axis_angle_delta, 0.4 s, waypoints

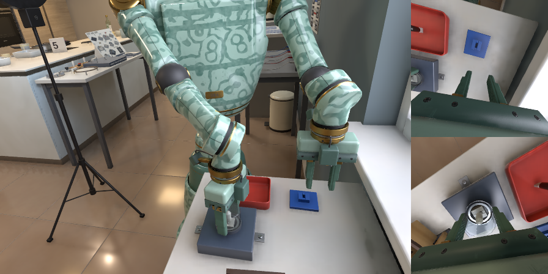R 539 -8 49, 1 1 -100, -85 53 0, 57. L 516 204 108, -1 0 -100, 29 96 0, 36. Base. Camera 978 -44 490, -89 0 -46, 5 100 -9

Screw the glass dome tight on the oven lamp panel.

right position: -0.1 -0.3 0.0; rotation: 0.01 0.02 -1.00 31.3; gripper: 4.9
left position: 0.0 -0.1 0.0; rotation: 1.00 -0.02 -0.04 0.1
base: 0.0 0.0 0.0
